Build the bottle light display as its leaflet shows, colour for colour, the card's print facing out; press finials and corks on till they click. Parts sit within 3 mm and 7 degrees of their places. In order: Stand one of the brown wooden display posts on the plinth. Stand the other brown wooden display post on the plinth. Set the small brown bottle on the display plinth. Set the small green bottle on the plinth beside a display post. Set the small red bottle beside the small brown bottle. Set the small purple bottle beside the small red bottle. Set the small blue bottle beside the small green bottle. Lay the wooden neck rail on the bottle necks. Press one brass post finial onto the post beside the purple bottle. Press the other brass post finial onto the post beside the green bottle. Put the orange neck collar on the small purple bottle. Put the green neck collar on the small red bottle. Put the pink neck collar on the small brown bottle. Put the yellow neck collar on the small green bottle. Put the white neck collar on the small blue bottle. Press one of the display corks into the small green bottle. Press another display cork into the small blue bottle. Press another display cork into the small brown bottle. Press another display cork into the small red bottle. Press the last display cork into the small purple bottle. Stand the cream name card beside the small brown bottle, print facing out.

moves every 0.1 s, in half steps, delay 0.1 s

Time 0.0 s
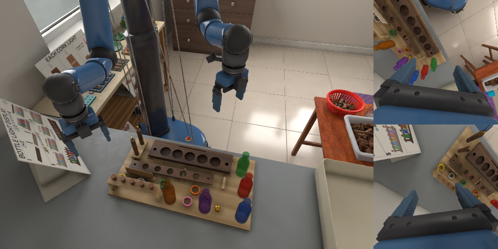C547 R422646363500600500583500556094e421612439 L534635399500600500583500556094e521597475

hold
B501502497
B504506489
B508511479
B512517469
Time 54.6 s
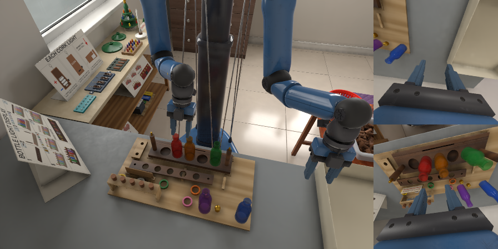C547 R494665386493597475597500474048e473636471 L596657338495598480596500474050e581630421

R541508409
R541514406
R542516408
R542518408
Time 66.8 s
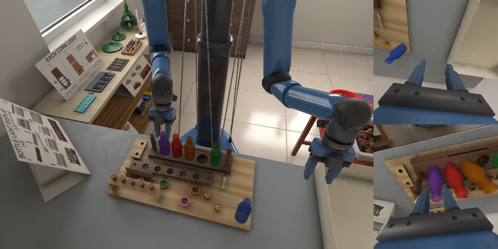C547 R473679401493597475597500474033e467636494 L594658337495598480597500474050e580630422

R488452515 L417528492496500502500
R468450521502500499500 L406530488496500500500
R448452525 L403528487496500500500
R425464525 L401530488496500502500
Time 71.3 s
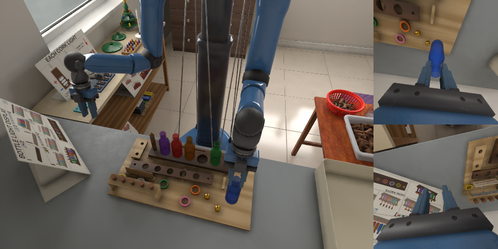C547 R396669420495598480597500474033e460636477 L533667344494597475597499474025e563633432

L433498580
L436504581
L441510585
L452516590
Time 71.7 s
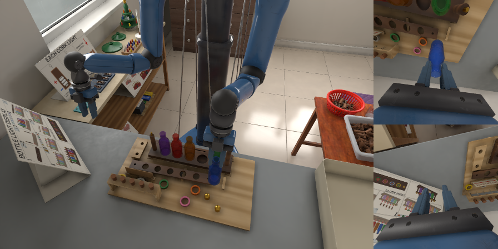C547 R396669420495598480597500474033e460636477 L519667362494597475597499474025e563635442

L465522593
L481528589
L493530578
L500524556
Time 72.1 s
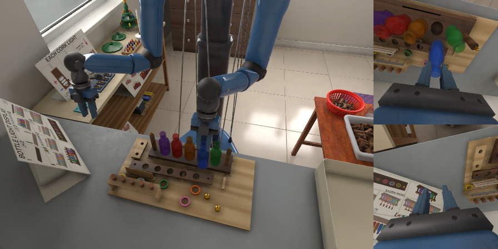C547 R396669420495598480597500474033e460636477 L513672382494597475597499474025e570637453

L503518537
L502512521
L501508511
hold
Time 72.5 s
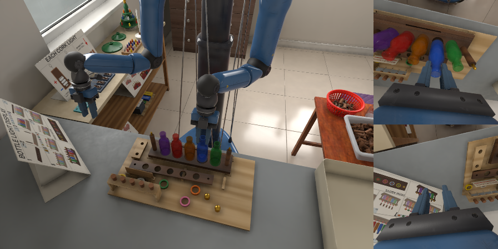C547 R396669420495598480597500474033e460636477 L513676389494597475597500474025e574637457

hold
hold
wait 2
L500504500
L503510501
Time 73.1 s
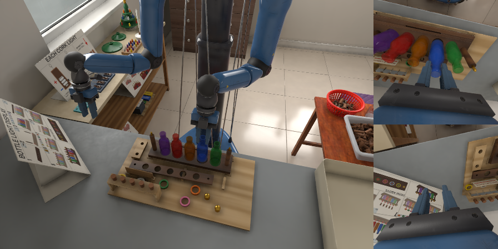C547 R396669420495598480597500474033e460636477 L513676389494597475597500474025e574637457

L503514501
L500516500
L500518500
L500516500
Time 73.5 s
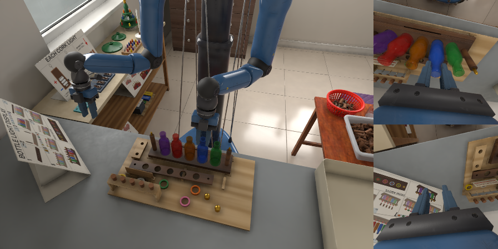C547 R396669420495598480597500474033e460636477 L513680389494597475597500474025e575637458

L500508500
hold
hold
L500500500500500500510
L500500500500500500508
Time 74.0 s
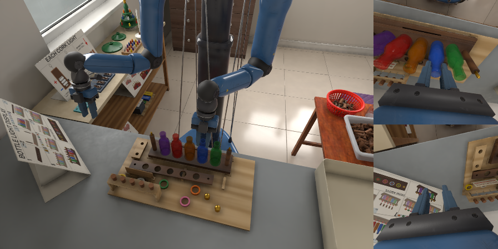C547 R396669420495598480597500474033e460636477 L513682389494597475597500474025e575636458

hold
hold
hold
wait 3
L503482505
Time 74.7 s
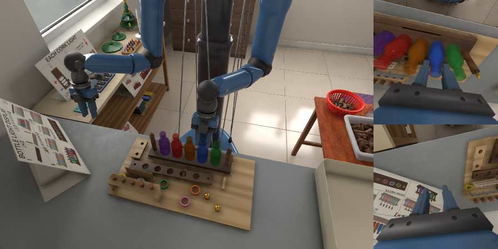C547 R396669420495598480597500474033e460636477 L513682389494597475597500474033e575636458

L503464510500498500500
L498454510502490499500
L493450508503478501527
L482448500504470500500
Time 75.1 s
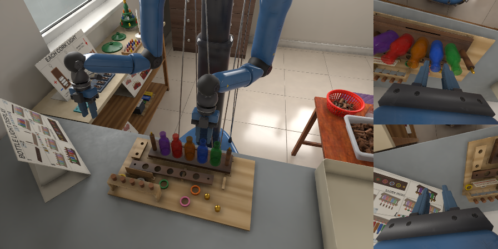C547 R396669420495598480597500474033e460636477 L513674391495597475598500480033e574637456

L470452495506464499500
L460464487504462500500
L456480480504464500500
L457494477506464499500
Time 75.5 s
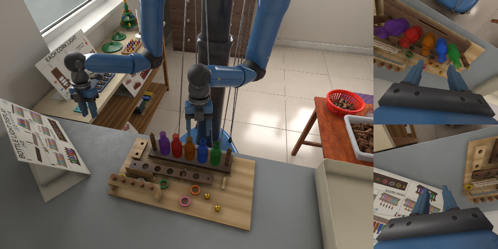C547 R396669420495598480597500474033e460636477 L506665389501598478600500507060e562636447

L459504478505464502500
L462512479505464502500
L465516480505464502500
L467522481504464503500
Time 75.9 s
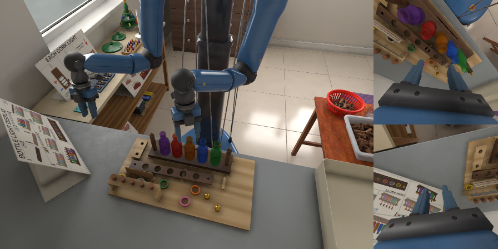C547 R396669420495598480597500474033e460636477 L497666384507598484594499534060e552633440

L471528483504464503500
L476532485504464503500
L478534484502462504500
L482538487503462505500
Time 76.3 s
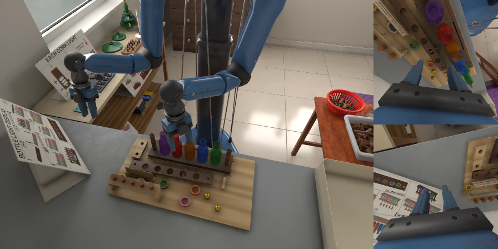C547 R396669420495598480597500474033e460636477 L491673381509599489581499559060e547631435

L485544488505464504500
L486548487505464504500
L489552488503464505500
L489558488500464504500
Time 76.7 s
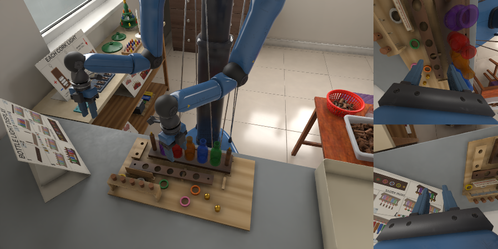C547 R396669420495598480597500474033e460636477 L488683378509599494560499580060e544629432

L492562489502464504500
L493564490503466505500
L494562489500470504500
L496548493500476504500
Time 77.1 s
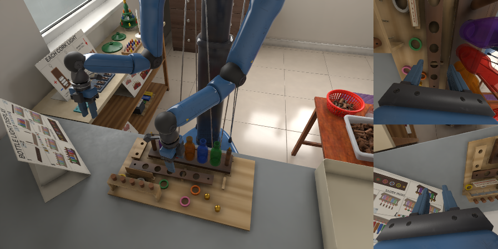C547 R396669420495598480597500474033e460636477 L486698375507600498537499593060e541626428

L498530496499484503500
L500518500499490503500
L500510500
L500506500500498500500
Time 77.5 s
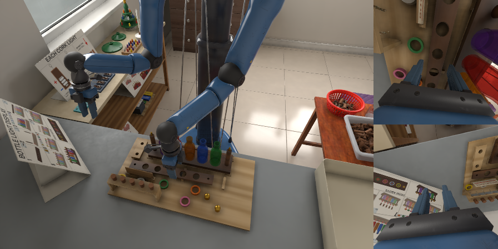C547 R396669420495598480597500474033e460636477 L485704375505600499526500597060e540626427

hold
L499498498
hold
hold
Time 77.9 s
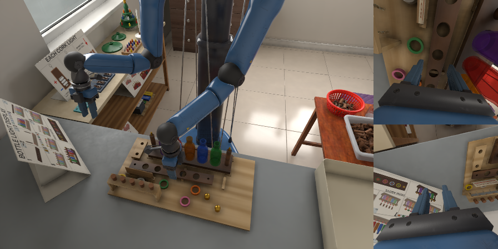C547 R396669420495598480597500474033e460636477 L485704374506600499525500597060e540625426

hold
L503512501
L503524501501502502500
L502524499
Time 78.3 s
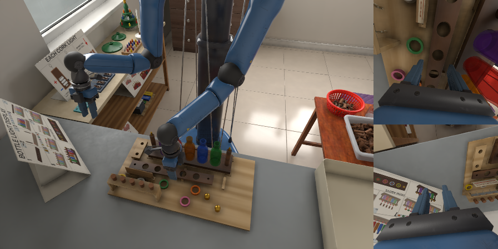C547 R396669420495598480597500474033e460636477 L486707374505600499526499597060e540625426

L502518499500500500460
L500512500500500500460
L500506500498500501460
L500502500498500501460
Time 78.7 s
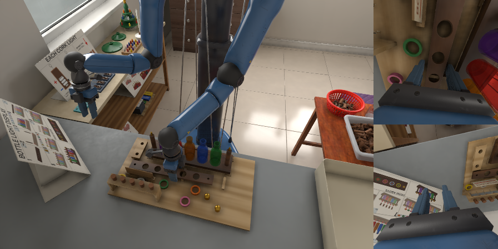C547 R396669420495598480597500474033e460636477 L486710374505600499526500597042e539625425

L501502502500500500460
L501502502500500500490
L501502502500500500490
L501502502500500500490
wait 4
L503484501
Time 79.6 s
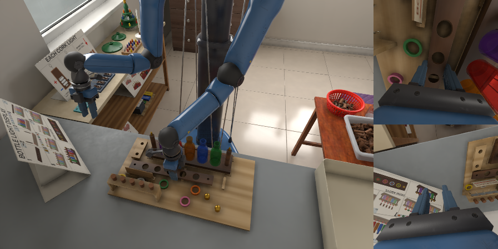C547 R396669420495598480597500474033e460636477 L486710374505600499526500597041e539625425

L505464502
L513436500501500502500
L524416503502500504500
L539410509502500504500
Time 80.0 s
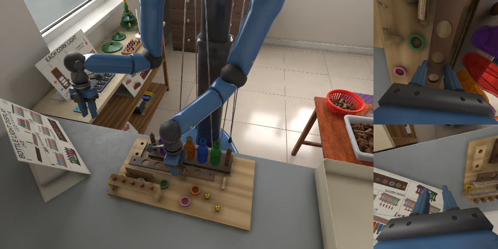C547 R396669420495598480597499474033e460636477 L489697374503600499526500597041e545628429

L549412517502500504500
L551418521
L548426522503500501500
L538446516
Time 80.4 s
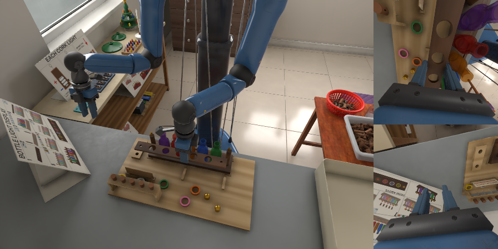C547 R396669420495598480597499474033e460636477 L499679379500600500526500596041e554632436

L524466512
L514480509
L507488505500500500500
L504494503
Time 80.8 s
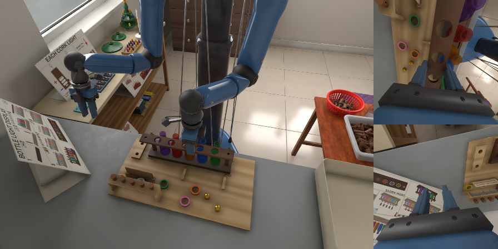C547 R396669420495598480597500474033e460636477 L503674381501600500526500597041e556633438

hold
hold
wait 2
L506502515
L510502533501500502500
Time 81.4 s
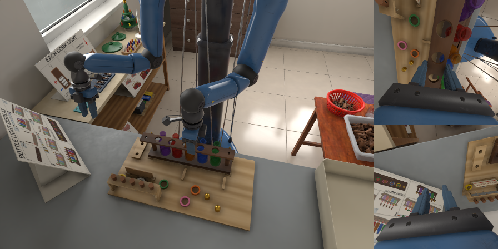C547 R396669420495598480597500474033e460636477 L504674382501600500526500597041e557634439

L512502541
L511502539
L509502531
L507502521
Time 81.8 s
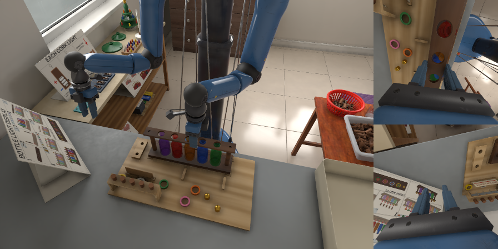C547 R396669420495598480597500474033e460636477 L506674390500600500526500597041e561635444

L502502512
L502502508
hold
L501502502
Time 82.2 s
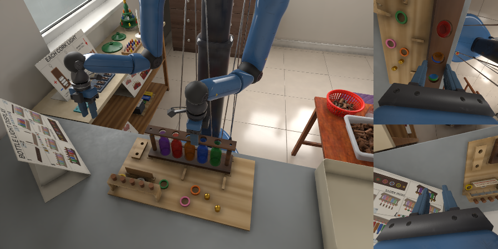C547 R396669420495598480597500474033e460636477 L507675392500600500526500597041e562636446

L500506500
L500510500
L500514500
L500516500
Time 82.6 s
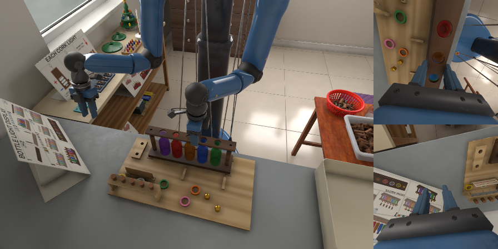C547 R396669420495598480597500474033e460636477 L507677392500600500526500597041e563636446

L500518500
L500520500
L500520500
L501516502
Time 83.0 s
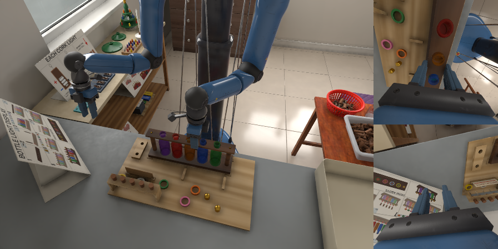C547 R396669420495598480597500474033e460636477 L507682392500600501526500597041e563636446

L501508502
L500502500
hold
hold
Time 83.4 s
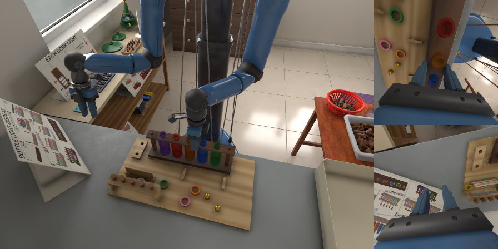C547 R396669420495598480597500474033e460636477 L507683392500600500526500597041e563636447

L502500499500500500510
L500500500500500500508
hold
hold
hold
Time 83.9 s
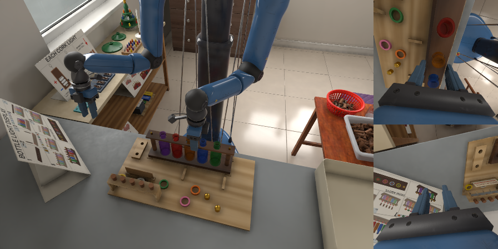C547 R396669420495598480597500474033e460636477 L507683392500600500526500597049e563636447

hold
L502486499500502500500
L502472495499504498487
L500460482499508498500
L499454469498512496500
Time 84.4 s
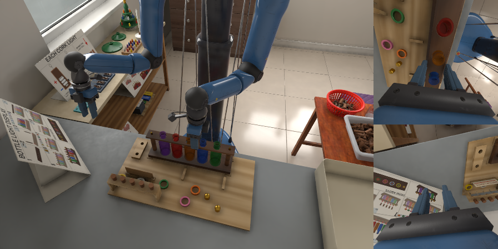C547 R396669420495598480597500474033e460636477 L507679391501600500528500596036e562635445

L501464454499514494500
L504484444499516494500
L508510428497520495500
L514530418496524493500
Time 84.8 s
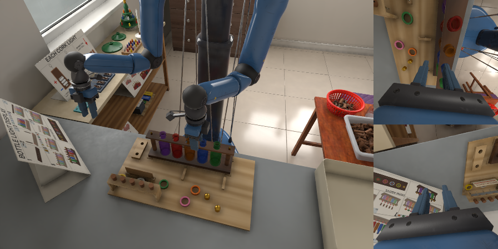C547 R396669420495598480597500474033e460636477 L507673380504600499539500592036e556633437

L517548419495528491500
L518562425494530492500
L519572433494528492500
L519576441492524493500
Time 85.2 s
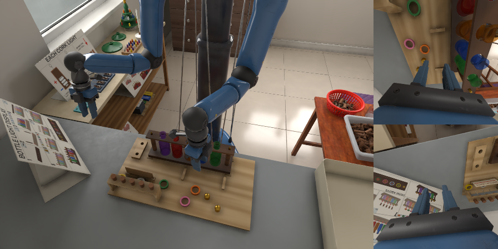C547 R396669420495598480597500474033e460636477 L511685363509599494558499582036e553630429

L517572451493520495500
L515564459495516496500
L509548470497510499500
L507532483496506500500
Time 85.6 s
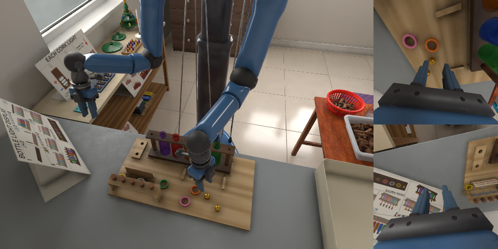C547 R396669420495598480597500474033e460636477 L514700352513599490569499573036e551628423

L504518491497504499500
L503510496
L501504497498502501500
hold
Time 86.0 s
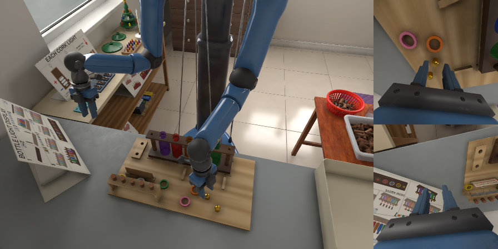C547 R396669420495598480597500474033e460636477 L515704350513599488570499571036e550627422

hold
hold
hold
L502516499
L504530498
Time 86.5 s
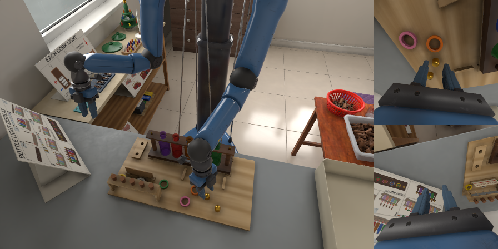C547 R396669420495598480597500474033e460636477 L515705350512598488571500571036e550627422

L505530497
L503522496500500500464
L501516497
L502510499
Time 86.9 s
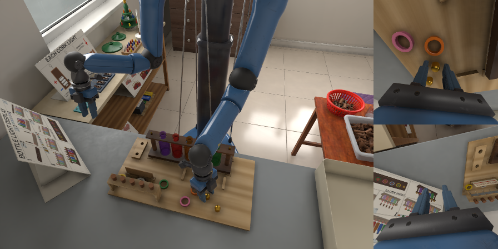C547 R396669420495598480597500474033e460636477 L516711349512599488571500571036e549626420

hold
hold
hold
L500500500
hold
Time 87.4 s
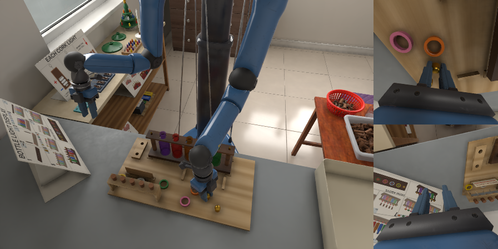C547 R396669420495598480597500474033e460636477 L516711349512599488571500571021e549626420

hold
L500486500
L498472501
L493470508
L484470517
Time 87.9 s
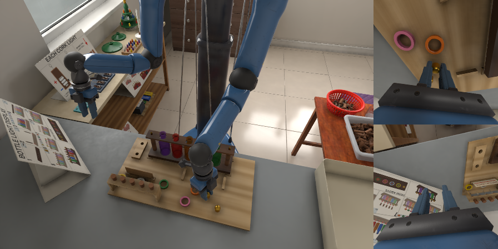C547 R396669420495598480597500474033e460636477 L515707350512599488571500571021e550627421

L467460535
L452450550
L443442559
L440438563
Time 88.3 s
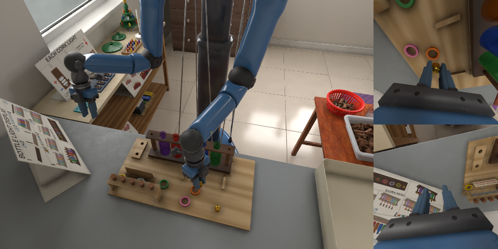C547 R396669420495598480597500474033e460636477 L506696360512598487571500571021e550629428

L438438564
L438440564
L437440565
L437440565
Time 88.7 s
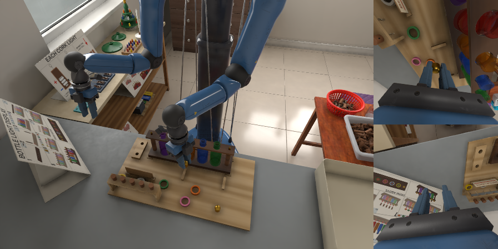C547 R396669420495598480597500474033e460636477 L492683374512598487571500571021e546630433

L433444566
L431452567
L427464572
L425478573
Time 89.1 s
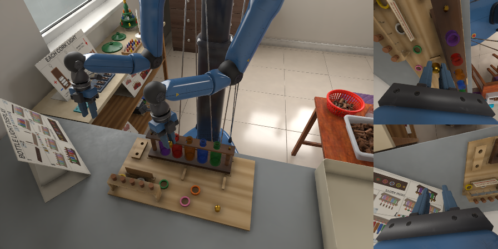C547 R396669420495598480597500474033e460636477 L477672389512598487571500571021e538628436

L427494567
L435508561
L452514546
L468512530
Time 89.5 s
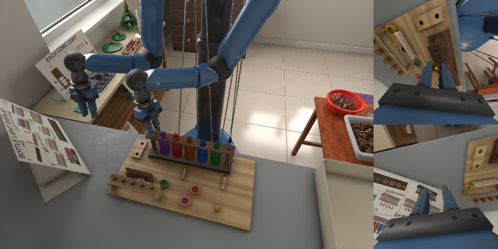C547 R396669420495598480597500474033e460636477 L463673402513598488571500571021e530624438

L481510516
L491506509
L497502504
hold
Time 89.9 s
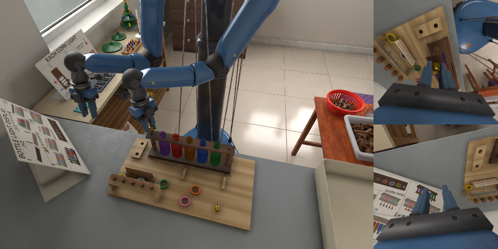C547 R396669420495598480597500474033e460636477 L460675405512598488571500571021e528623439

hold
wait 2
L504504498
L504510495
L503514496
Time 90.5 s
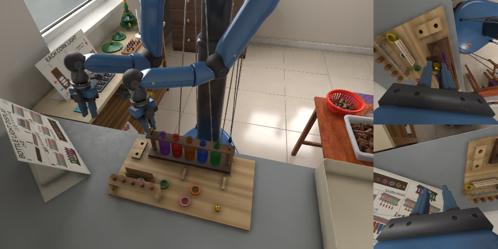C547 R396669420495598480597500474033e460636477 L461676404512598488571500571021e528624439

L502516499
L500518500
L500518500
L500516500
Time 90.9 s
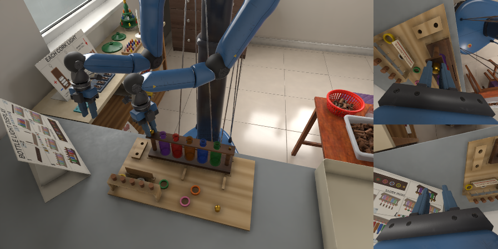C547 R396669420495598480597500474033e460636477 L461679404512598488571500571021e528623439

L503520501
hold
hold
L504510498
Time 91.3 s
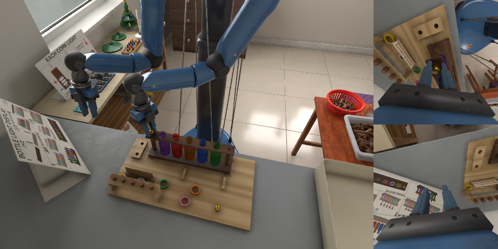C547 R396668421495598480597500474033e460636477 L461679404512598487571500571021e528623439

L504502500
hold
hold
L503500501
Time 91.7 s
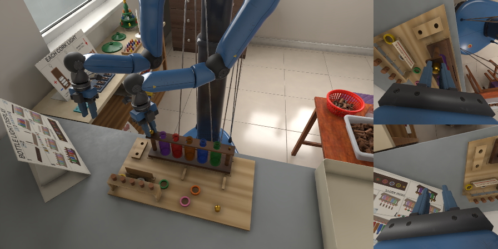C547 R396669420495598480597499474033e460636477 L461679404512599488571500571021e529624439

hold
hold
L500502500502500499510
L500502500502500499508
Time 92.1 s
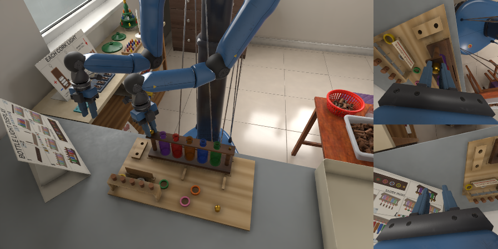C547 R396669420495598480597500474033e460636477 L461679404512599488571500571021e529624439

hold
hold
L500498500
hold
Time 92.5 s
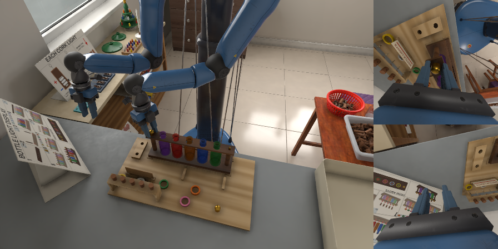C547 R396669420495598480597500474033e460636477 L461680404512599488571500571029e529624439

hold
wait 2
L498486501
L498472501498500501507
L506462495
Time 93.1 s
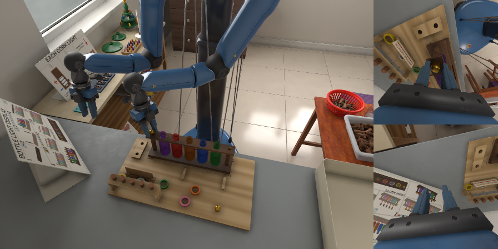C547 R396669420495598480597500474033e460636477 L461676404512599488571500571029e528624439

L519458484
L533458465
L548464450
L562484436
